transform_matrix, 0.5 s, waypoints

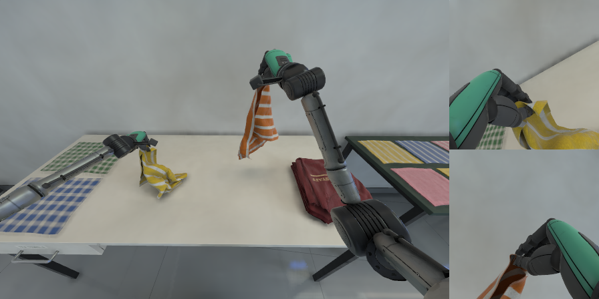R 664 -131 1328, 81 12 -57, 57 9 82, 0, tips 14 38 125, 21 51 126, 3 51 126, -13 47 121, -28 49 109. L 656 364 1016, 38 7 -92, -90 -17 -39, 0, tips 15 -40 124, 20 -54 126, 2 -49 126, -13 -47 122, -28 -49 110. Base. Head 0 37. Camera 96 0 1448, 78 0 -62, 0 -100 0
right matrix: -0.146 0.567 0.811 0.664 0.989 0.085 0.118 -0.131 -0.002 0.819 -0.573 1.328; gripper: 0.000; thumb: 0.014 0.038 0.125; index: 0.021 0.051 0.126; middle: 0.003 0.051 0.126; ring: -0.013 0.047 0.121; little: -0.028 0.049 0.109
left matrix: 0.186 -0.904 0.384 0.656 -0.983 -0.171 0.072 0.364 0.001 -0.391 -0.920 1.016; gripper: 0.000; thumb: 0.015 -0.040 0.124; index: 0.020 -0.054 0.126; middle: 0.002 -0.049 0.126; ring: -0.013 -0.047 0.122; little: -0.028 -0.049 0.110
base: 0.000 0.000 0.000
head: -0.001 0.649

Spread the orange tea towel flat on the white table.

right matrix: -0.159 0.573 0.804 0.640 0.987 0.093 0.130 -0.121 0.000 0.815 -0.580 1.326; thumb: 0.020 0.077 0.106; index: 0.019 0.031 0.116; middle: 0.005 0.040 0.120; ring: -0.013 0.048 0.122
left matrix: 0.251 -0.915 0.316 0.626 -0.968 -0.236 0.086 0.414 -0.004 -0.328 -0.945 0.956; thumb: 0.019 -0.075 0.105; index: 0.019 -0.031 0.116; middle: 0.005 -0.039 0.120
head: -0.001 0.652
